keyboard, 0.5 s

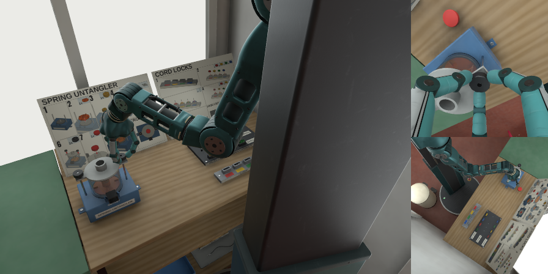R -273 589 688, -7 100 -3, 81 4 -58, 25, tips 0 -20 152, 18 10 152, -18 10 153. Base. Camera 759, 0 60 80, 100 0 0

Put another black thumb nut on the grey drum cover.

> f2 e2 x15 thumb 0 3 -2 index -3 -2 -1 middle 4 -3 -2
